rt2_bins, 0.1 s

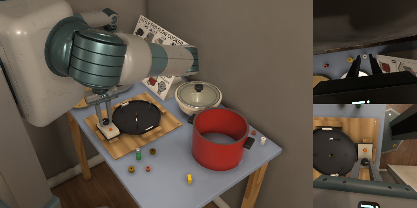R 341 84 67, 0 0 -100, -90 44 0, 29. L 746 415 62, 4 13 -99, 95 -33 0, 33. Base. Camera -306 -674 961, 62 46 -64, 58 -81 -2

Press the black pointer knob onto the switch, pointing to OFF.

0 128 128 126 128 128 128 255 128 128 128 128 128 128 188 128 128 128
